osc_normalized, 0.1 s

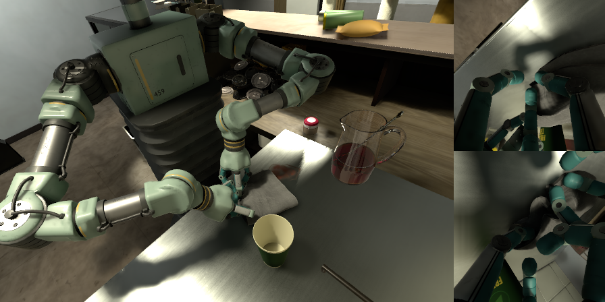R 450 -30 947, 11 60 -80, 14 78 61, 10, tips 0 0 146, 18 8 108, -17 10 108. L 372 5 931, 17 -24 -96, 2 97 -24, 20, tips 0 17 147, 15 -8 146, -18 -7 147. Camera 769 -218 1519, -65 35 -68, 59 79 -15

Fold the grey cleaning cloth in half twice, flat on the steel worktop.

[0.000, 0.000, 0.000, 0.000, 0.000, 0.000, 0.84, 0.000, 0.000, 0.000, 0.000, 0.000, 0.000, 0.000, 0.000, 0.000, -0.003, 0.001, 0.007, 0.000, 0.000, 0.000, 0.70, 0.000, 0.000, 0.000, 0.000, 0.000, 0.000, 0.007, -0.003, -0.004]
